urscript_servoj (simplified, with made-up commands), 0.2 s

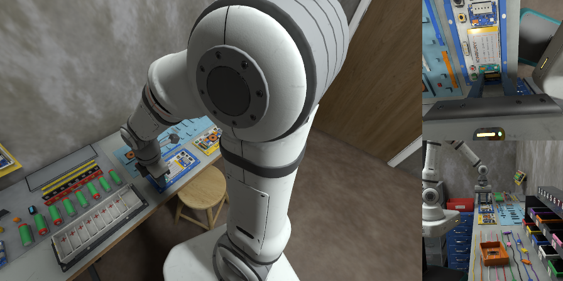R joints -29 3 134 0 43 96, 358 163 25, 0 0 -100, -92 -39 0, 36. Torso joints 349. Camera -2 120 557, 63 -26 -73, -38 -92 0
servoj([-0.5015, 0.0524, 2.3392, -0.0005, 0.7483, 1.6748])
rq_move(173)
set_torso([0.349])

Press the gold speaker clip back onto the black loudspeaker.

servoj([-0.5053, 0.0338, 2.3174, -0.0098, 0.7838, 1.6154])
